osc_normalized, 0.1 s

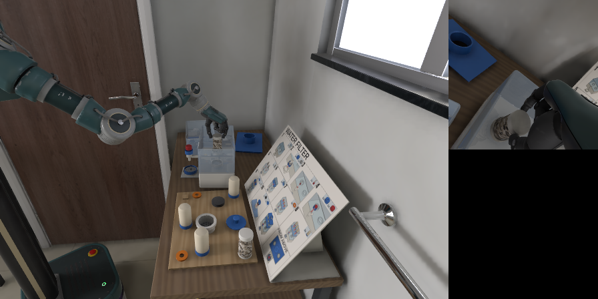R 699 -254 158, -1 0 -100, 81 -59 -1, 24, tips 15 19 124, 15 72 125, 6 45 63, -10 43 56, -22 42 51. Base. Camera 138 -1043 628, 53 70 -49, 80 -60 0

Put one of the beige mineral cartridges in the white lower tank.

[0.002, 0.005, 0.037, 0.001, 0.001, -0.013, 0.41, 0.000, 0.000, 0.000, 0.000, 0.019, 0.000, 0.000, 0.000, 0.000, 0.000, 0.000, 0.000, 0.000, 0.000, 0.000, 0.000, 0.000, 0.000]
